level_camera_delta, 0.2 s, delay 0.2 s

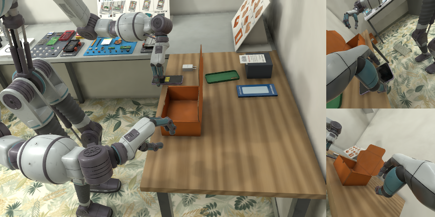R -74 657 675, 56 71 43, 56 -71 43, 39, tips 21 28 153, 30 87 155, 6 88 155. L -103 760 1202, 0 100 0, 14 0 99, 52, tips 21 -8 153, 21 -107 155, 9 -54 93. Base. Camera 1531, -7 62 78, 99 11 0

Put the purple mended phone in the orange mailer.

R500500500500500500501t500499500i500500500 L501506500500500500499t500500500i500500500m500500500 B500500500
